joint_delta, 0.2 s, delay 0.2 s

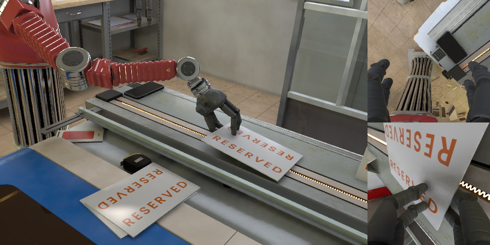R joints 57 49 -43 59 39 -57 -146, 715 -594 961, 60 -32 -74, -65 35 -68, 8, tips 18 -9 145, 18 15 148, -18 12 148, -18 -10 145. L joints 112 1 -87 76 -72 97 -13, 462 -92 1186, 0 0 -100, 0 -100 0, 126, tips 18 74 147, 18 -74 147, -18 -74 147, -18 74 147. Torso joints 484. Camera 405 -1597 1529, 14 87 -47, 99 -13 4

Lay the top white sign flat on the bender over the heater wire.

R550479498458569380441523t500483500i500510497m500514498r500483500 L500500500501500500501500
